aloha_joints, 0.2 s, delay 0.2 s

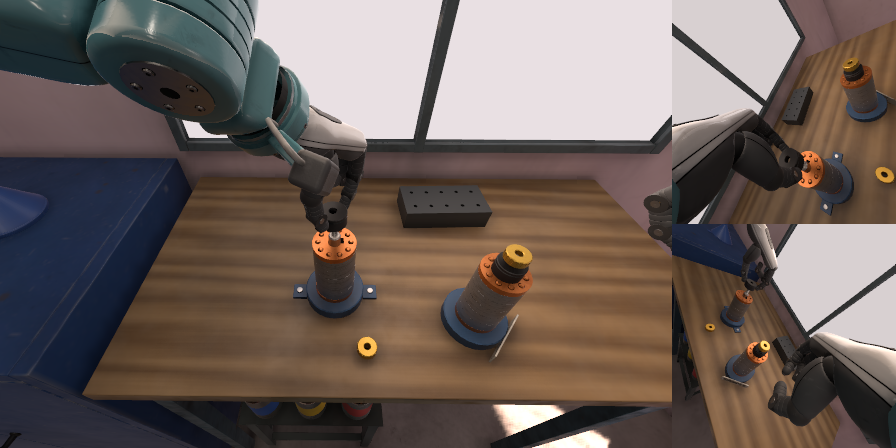R joints 155 92 -97 141 111 -85 26, 333 -284 1075, 0 0 -100, 87 50 0, 5, tips 18 33 106, 18 62 107, 6 43 74. L joints 141 27 -105 122 87 -56 65, 436 8 1033, 0 0 -100, -81 59 0, 16, tips 15 -25 125, 15 -67 125, 6 -45 62. Torso joints 213. Base. Head 1 46. Camera 189 1 1267, 69 1 -72, 2 -100 0
[2.456, 0.474, -1.832, 2.136, 1.520, -0.980, 1.139, 0.17, 0.015, -0.025, 0.125, 0.015, -0.067, 0.125, 0.006, -0.045, 0.062, 2.712, 1.605, -1.690, 2.466, 1.939, -1.483, 0.451, 0.05, 0.018, 0.033, 0.106, 0.018, 0.062, 0.107, 0.006, 0.043, 0.074, 0.213, 0.000, 0.000, 0.000, 0.017, 0.804]

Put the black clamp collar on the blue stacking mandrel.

[2.452, 0.473, -1.833, 2.138, 1.515, -0.978, 1.143, 0.01, 0.016, -0.039, 0.121, 0.017, -0.055, 0.122, 0.006, -0.045, 0.062, 2.712, 1.605, -1.690, 2.466, 1.939, -1.483, 0.451, 0.05, 0.018, 0.033, 0.106, 0.019, 0.061, 0.107, 0.006, 0.044, 0.074, 0.213, 0.000, 0.000, 0.000, 0.017, 0.804]
